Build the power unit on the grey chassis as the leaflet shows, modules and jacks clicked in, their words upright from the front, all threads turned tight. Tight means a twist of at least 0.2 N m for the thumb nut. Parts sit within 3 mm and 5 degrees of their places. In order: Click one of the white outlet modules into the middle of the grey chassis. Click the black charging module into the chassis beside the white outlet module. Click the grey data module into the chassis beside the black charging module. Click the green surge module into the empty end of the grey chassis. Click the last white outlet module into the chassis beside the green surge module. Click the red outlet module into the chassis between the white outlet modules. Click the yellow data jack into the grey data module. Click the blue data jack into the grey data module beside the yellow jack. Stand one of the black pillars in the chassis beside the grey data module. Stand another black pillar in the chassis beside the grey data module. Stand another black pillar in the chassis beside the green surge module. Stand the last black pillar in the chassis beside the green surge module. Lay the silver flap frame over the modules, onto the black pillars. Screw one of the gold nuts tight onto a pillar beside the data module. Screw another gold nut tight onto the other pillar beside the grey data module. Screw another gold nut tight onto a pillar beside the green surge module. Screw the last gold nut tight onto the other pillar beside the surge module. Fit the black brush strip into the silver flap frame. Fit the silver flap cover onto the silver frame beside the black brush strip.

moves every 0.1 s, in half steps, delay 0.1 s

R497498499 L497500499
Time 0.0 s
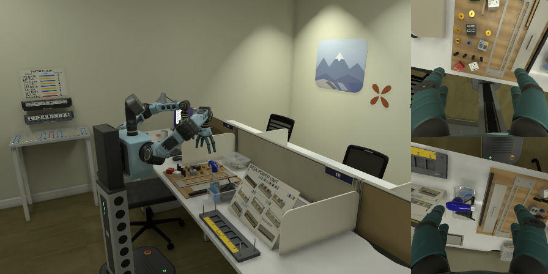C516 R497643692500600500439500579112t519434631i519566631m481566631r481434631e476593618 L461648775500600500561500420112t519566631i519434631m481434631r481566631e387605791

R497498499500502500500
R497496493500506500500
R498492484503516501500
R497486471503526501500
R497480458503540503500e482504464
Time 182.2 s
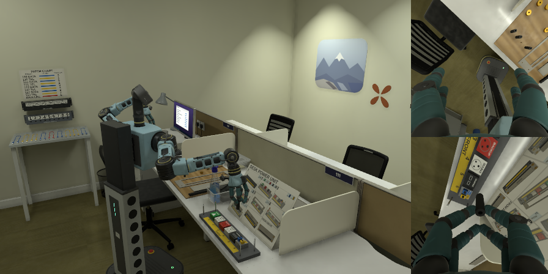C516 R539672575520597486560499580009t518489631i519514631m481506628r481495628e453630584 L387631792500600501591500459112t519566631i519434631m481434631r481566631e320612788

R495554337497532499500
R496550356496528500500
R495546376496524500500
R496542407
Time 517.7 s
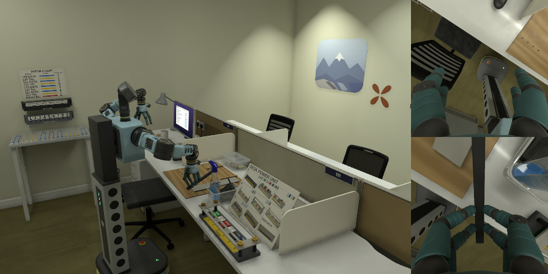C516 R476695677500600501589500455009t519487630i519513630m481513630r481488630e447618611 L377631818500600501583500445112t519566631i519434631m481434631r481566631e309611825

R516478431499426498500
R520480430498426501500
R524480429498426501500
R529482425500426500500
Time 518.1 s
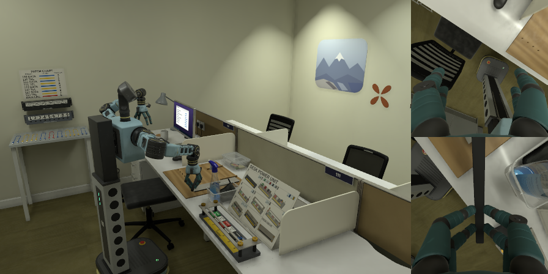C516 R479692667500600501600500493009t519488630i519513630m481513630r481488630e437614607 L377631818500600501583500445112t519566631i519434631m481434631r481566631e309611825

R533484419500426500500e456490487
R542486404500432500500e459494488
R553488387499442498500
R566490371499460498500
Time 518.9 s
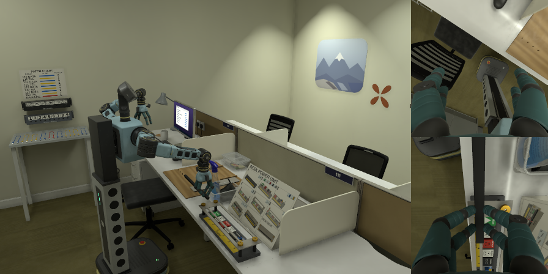C516 R496689632500600501590500543009t519488630i519513630m481513630r481488630e428612604 L377631818500600501583500445112t519566631i519434631m481434631r481566631e309611825

R587500359e547524512
R579502371
R571500389
R556500412497500499500
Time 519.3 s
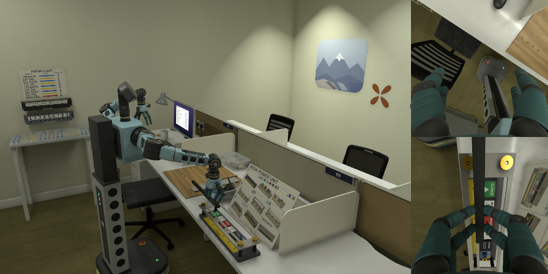C516 R509689611499600502590500543009t519488630i519513630m481513630r481488630e434615606 L377631818500600501583500445112t519566631i519434631m481434631r481566631e309611825

R542500432
R525500458
hold
hold
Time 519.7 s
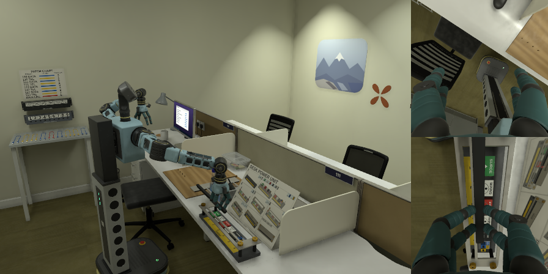C516 R516690600499600501590500543009t519488630i519513630m481513630r481488630e442617609 L377631818500600501583500445112t519566631i519434631m481434631r481566631e309611825

R499498498
hold
Rt500524487m500462472
B500499500
B496492500
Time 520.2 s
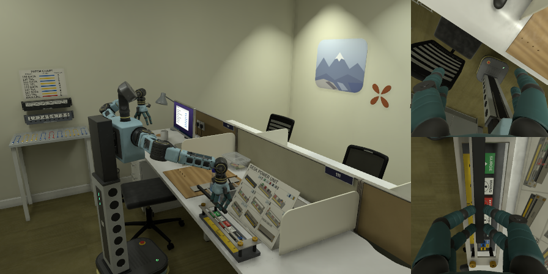C516 R516690600500600501590500543009t519488630i519513630m481513630r481488630e442618609 L377631818500600501583501445112t519566631i519434631m481434631r481566631e309611825

B490479500
B482465500
B477454500
R502506489 B474449500
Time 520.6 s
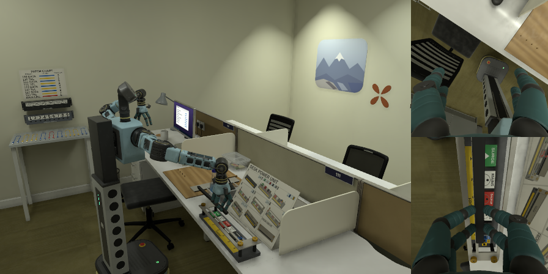C516 R518689593500600500590500543009t519487630i519513630m481513630r481488630e444618601 L378632812500600500584500445112t519566631i519434631m481434631r481566631e311611817

B475449500
B478455500
B484467500
B491482500
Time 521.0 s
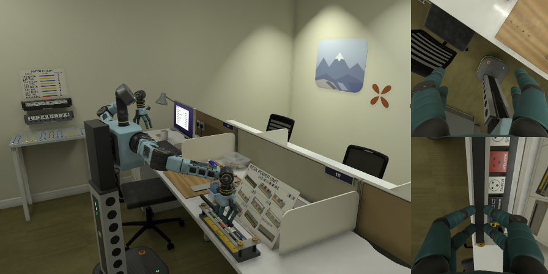C516 R522690568500600501590500543009t519487630i519513630m481513630r481488630e448618579 L383631787500600501583501445112t519566631i519434631m481434631r481566631e315611795

hold
hold
hold
hold
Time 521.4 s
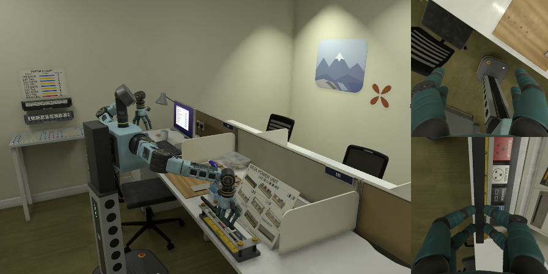C516 R523689565500600500590500543009t519487630i519513630m481513630r481488630e448617573 L383631783500600501584500445112t519566631i519434631m481434631r481566631e315611790

hold
hold
hold
hold
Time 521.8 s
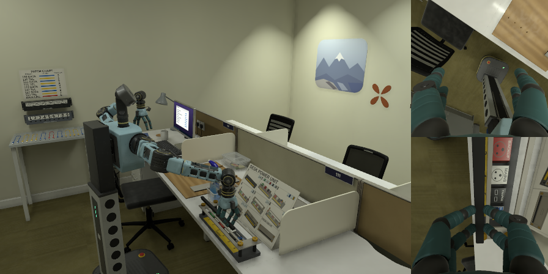C516 R523690564500600501590500543009t519487630i519513630m481513630r481488630e449618574 L384631783500600501583501445112t519566631i519434631m481434631r481566631e316611790

R503506497
R512518491
R518532486
R522540485
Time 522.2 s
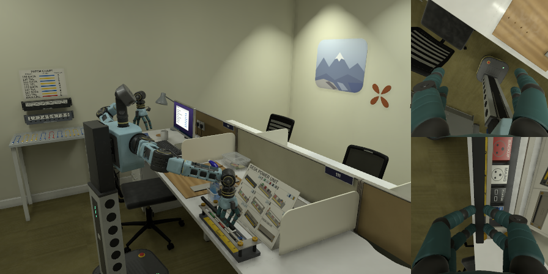C516 R523690564500600501590500543009t519487630i519513630m481513630r481488630e450618574 L383631783500600501583500445112t519566631i519434631m481434631r481566631e316611790

R520538486
R515530488500500500500
R508518493
hold
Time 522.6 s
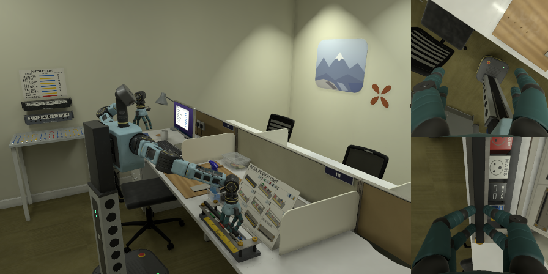C516 R527697562499600501590500543009t519487630i519513630m481513630r481488630e455621577 L384631783500600501583501445112t519566631i519434631m481434631r481566631e316611790

hold
hold
hold
R498506501502500499500
R498514501504500500500
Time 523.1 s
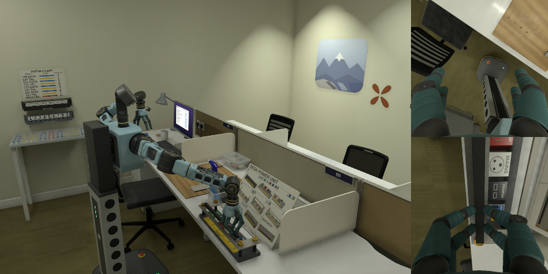C516 R527698561499600501590500543009t519487630i519513630m481513630r481488630e456621578 L384631783500600501583501445112t519566631i519434631m481434631r481566631e316611790

R496518501506500500500
R496520501506500500500
R496516501
R498512501
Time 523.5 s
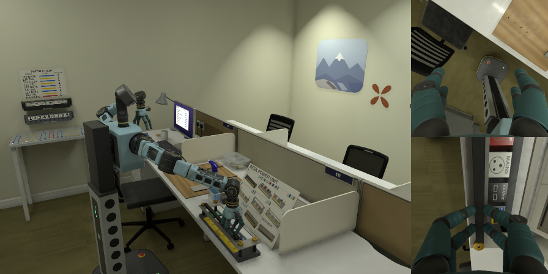C516 R528701561499600503590499543009t519487630i519513630m481513630r481488630e457622579 L384631783500600501583501445112t519566631i519434631m481434631r481566631e316611790

R496508501
R496504500
R495504498
R497502497
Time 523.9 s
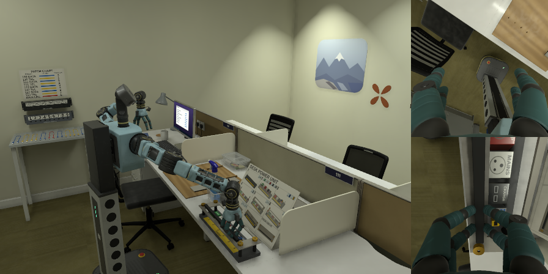C516 R527703562500600504590499543009t519487630i519513630m481513630r481488630e458622579 L384631783500600501583501445112t519566631i519434631m481434631r481566631e316611790

R499502498
R501500497
R501500497
R501500497497500499500
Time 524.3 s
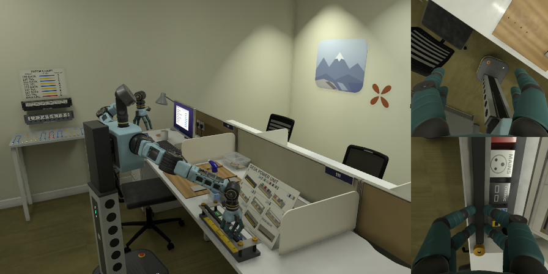C516 R528703561500600504590499543009t519487630i519513630m481513630r481488630e459623580 L384631783500600501583501445112t519566631i519434631m481434631r481566631e316611790

R497500499
hold
R496500500497500499500
hold
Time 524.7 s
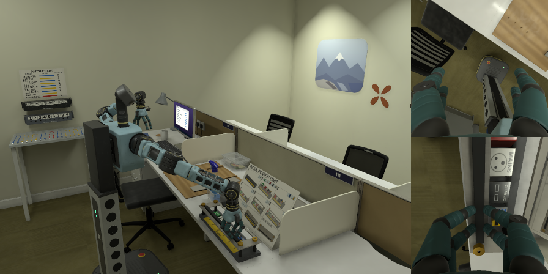C516 R528704561500600503590499543009t519487630i519513630m481513630r481488630e459623580 L384631783500600501583500445112t519566631i519434631m481434631r481566631e316611790

R496500501
hold
R498500501
hold
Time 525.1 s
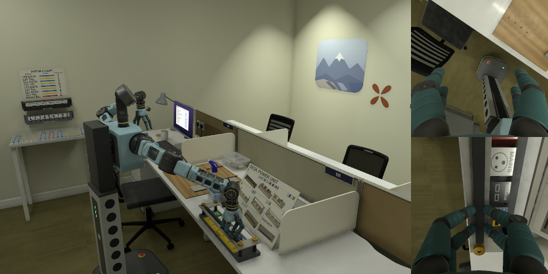C516 R528704561500600502590499543009t519487630i519513630m481513630r481488630e458622579 L384631783500600501583501445112t519566631i519434631m481434631r481566631e316611790

hold
hold
Rt500512494i500478489m500478488r500521489
Rt500501500i500501500m500500501r500499500
Rt500498500i500502500m500502500r500498500
Rt500497500i500503500m500503500r500497500
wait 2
